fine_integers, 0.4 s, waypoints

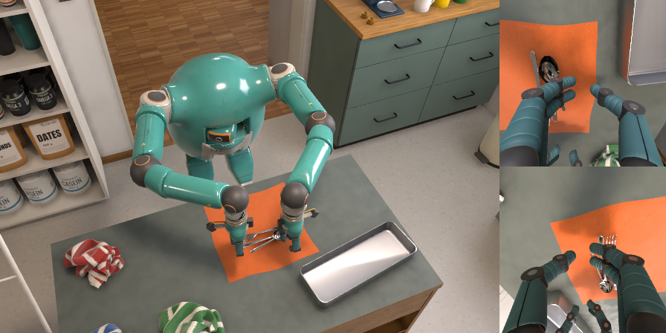R 610 -105 952, -1 1 -100, -99 16 1, 20, tips 0 -19 146, 12 18 146, -12 18 146. L 640 49 938, 0 1 -100, 100 1 0, 21, tips 0 20 145, 12 -18 147, -12 -18 147. Base. Camera 1274 -280 2101, -62 20 -76, 32 95 -1
60978,-10531,95172,20373,-23842,-202,1984,0,-1901,14564,1152,1793,14649,-1151,1793,14649,63986,4863,93798,-22095,-22245,-24,2053,0,1962,14540,1151,-1782,14664,-1152,-1821,14686,0,0,0

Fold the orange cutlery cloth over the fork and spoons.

64028,-9228,92215,21522,-22838,-161,1991,0,-1972,14493,1152,1765,14660,-1151,1765,14660,65082,4849,91854,-22095,-22244,-40,1962,0,1945,14507,1152,-1814,14594,-1151,-1809,14691,1,-6,0
